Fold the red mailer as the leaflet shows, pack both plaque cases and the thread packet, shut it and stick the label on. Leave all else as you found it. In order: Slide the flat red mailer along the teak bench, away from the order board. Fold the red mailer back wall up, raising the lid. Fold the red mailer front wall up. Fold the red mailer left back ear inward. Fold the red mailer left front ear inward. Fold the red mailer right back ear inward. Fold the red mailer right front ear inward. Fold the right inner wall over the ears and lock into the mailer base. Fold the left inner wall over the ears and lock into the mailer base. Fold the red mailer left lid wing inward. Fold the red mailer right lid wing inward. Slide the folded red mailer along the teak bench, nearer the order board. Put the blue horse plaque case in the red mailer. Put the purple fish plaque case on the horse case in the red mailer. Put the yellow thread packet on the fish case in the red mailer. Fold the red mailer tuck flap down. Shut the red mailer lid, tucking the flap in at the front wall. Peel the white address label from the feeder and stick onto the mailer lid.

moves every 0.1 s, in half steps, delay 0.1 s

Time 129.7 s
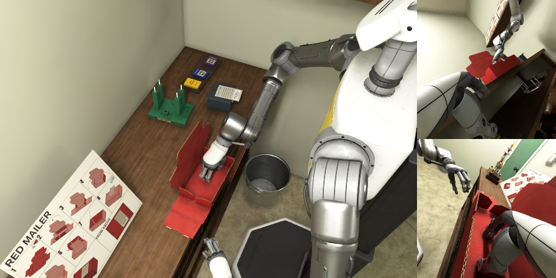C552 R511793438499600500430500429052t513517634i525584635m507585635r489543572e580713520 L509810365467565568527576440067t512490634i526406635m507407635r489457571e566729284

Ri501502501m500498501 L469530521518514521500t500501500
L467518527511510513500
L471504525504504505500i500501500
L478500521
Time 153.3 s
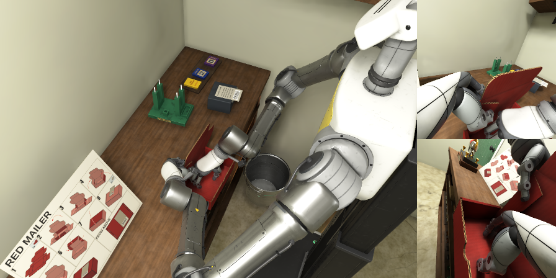C552 R504793429500600500408500460052t513517634i525584635m507585635r489543572e585729504 L485761424547570553575500434005t516465631i525443634m506444631r489457568e496700299

Lt498486495i497512495m500508496r500500497
Lt498484495r500499497
Lt498479493i496517494m498513495r500499497
Lt498478493
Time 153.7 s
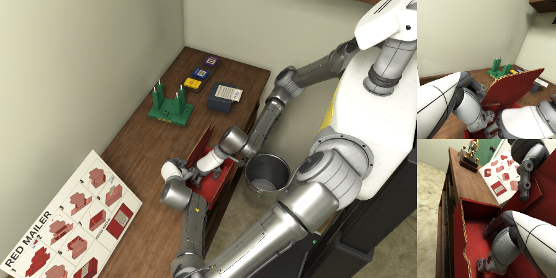C552 R504793429500600500408500460051t513517634i525584635m507585635r489543572e585729504 L485761424547570553575500434005t516467632i526446634m508446632r489456563e496700299

Ri501500500 Lt498477493i495515495m497513495r500499498
Lt498479493i495509497m497508497
Lt497484495i495505498m498504498r500499499
Lt496489497i496503498m499502499r500499499
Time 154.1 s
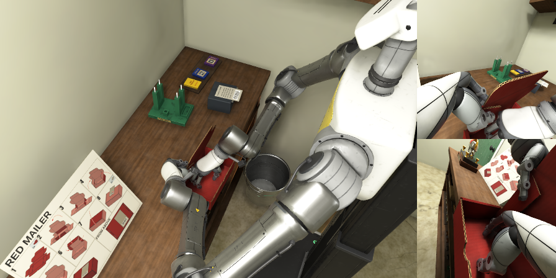C552 R504793429499600500408500460051t513517634i526584635m507585635r489543572e585729504 L484761424547570554575500434004t515469633i527449635m507449633r489455561e497700299

Lt498495499i500502499m501501499
Ri500501500 L500500500t500501500i502502500m500501500r500501500
Ri499501500 L498500501i502501500m501500500r500501501
Lt500501500
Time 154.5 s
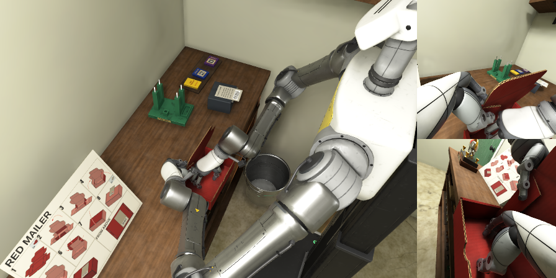C552 R504793429500600500408500460051t513517634i526584635m507585635r489543572e585729504 L484761424547570553575500434007t515471633i528448635m507448634r489455561e496699299

Rm499503501 L500498500i500499500m500499499
Rm499503502 Lt500501500m500498500
Lt499503499i501494499m500494500r500500501
Ri500501501 L499498498t499506499i501486498m500486501r500501505
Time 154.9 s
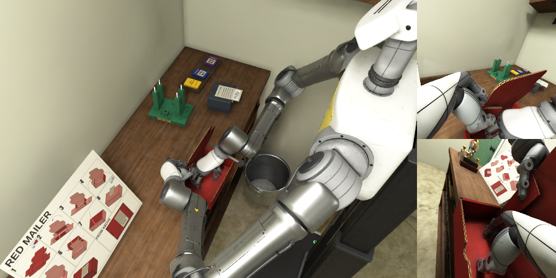C552 R504793429500600500409500460052t513517634i525584635m507585635r489543572e585729504 L484761424547570553575500434011t515474634i527448635m508447633r489455561e496699299

L501498496t499508500i499477497m500483501r500501506
L500500494t498510500i496469497m499482501r500501506
L499500492t498513500i497475499m499485501r500500505
Rm500503501 L499500490t498514500i498489502m499487501r500500504
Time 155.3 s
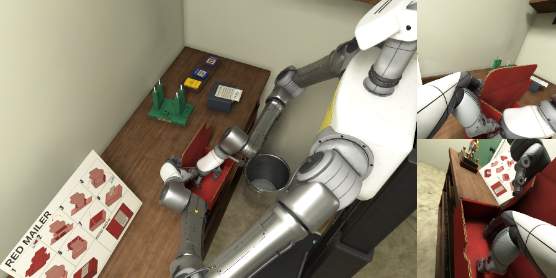C552 R504793429499600500409499460052t513517634i525584636m507585636r489543572e585729504 L484761423547570553575500434040t513483633i527424633m508430634r489456567e496698298

L497500486t498511500i500501503
Ri501501500 L493502481t500501500i501505502
L485500469501500502500t501495500
Rt501504501 L472496457501500504500
